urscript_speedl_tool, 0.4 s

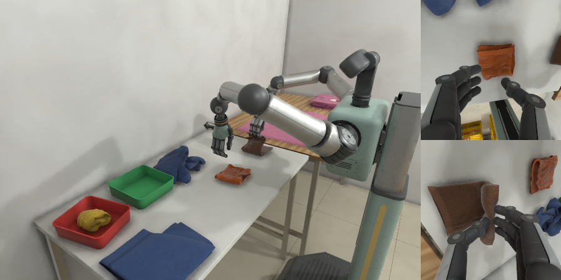R 264 647 1528, -30 89 -35, -57 -46 -68, 3, tips 0 -10 144, 23 15 146, 0 11 146, -23 15 147. L 68 597 1209, 13 98 16, 62 -21 76, 36, tips 0 28 145, 23 -26 147, 0 -26 146, -23 -25 146. Base. Camera 764, 0 41 91, 100 0 0

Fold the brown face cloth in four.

speedl(in_tool([-0.001, -0.089, 0.010, -0.18, 0.00, 0.00]), a=5) # right
rq_move(255) # right
set_thumb([0.000, 0.000, 0.000]) # right
set_index([0.000, 0.000, 0.000]) # right
set_middle([0.000, 0.000, 0.000]) # right
set_ring([0.000, 0.000, 0.000]) # right
speedl(in_tool([0.000, 0.000, 0.000, 0.00, 0.00, 0.00]), a=5) # left
rq_move(181) # left
set_thumb([0.000, 0.000, 0.000]) # left
set_index([0.000, 0.000, 0.000]) # left
set_middle([0.000, 0.000, 0.000]) # left
set_ring([0.000, 0.000, 0.000]) # left
set_base([0.000, 0.000, 0.000])
